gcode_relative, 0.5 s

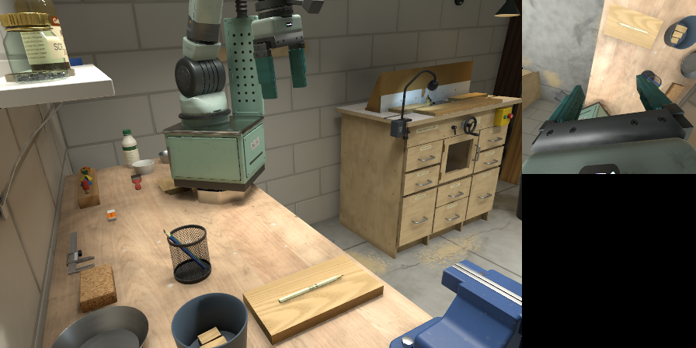R 300 315 1261, -4 8 -100, 95 -32 -7, 94. Camera 958 494 1343, -88 -32 -35, -32 95 -7

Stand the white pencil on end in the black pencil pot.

G91 G1 X10.0 Y17.1 Z-32.0 A-3.1 B-1.1 C6.4 S77.0
